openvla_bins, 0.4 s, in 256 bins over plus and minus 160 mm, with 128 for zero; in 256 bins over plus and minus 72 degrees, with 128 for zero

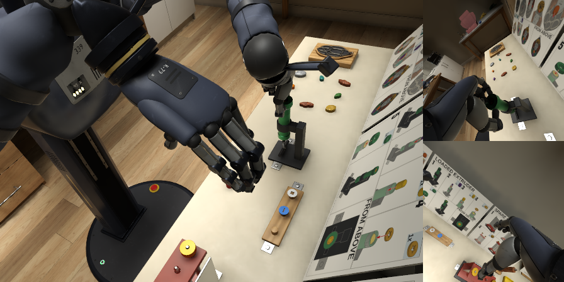R -1 15 397, 15 68 72, 88 24 -41, 96, tips 15 -12 123, 21 106 124, 4 106 125, -13 107 122, -28 104 102. L 164 -81 739, 15 68 72, -31 72 -62, 20, tips 16 -22 107, 17 -71 108, 7 -43 74, -10 -40 66, -22 -39 59. Camera 1489, -15 -68 -72

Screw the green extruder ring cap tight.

128 128 128 128 128 128 255 128 128 128 128 128 128 128 128 128 128 128 128 128 128 128 128 128 128 128 126 125 10 128 123 126 129 135 124 128 128 126 128 128 125 128 128 126
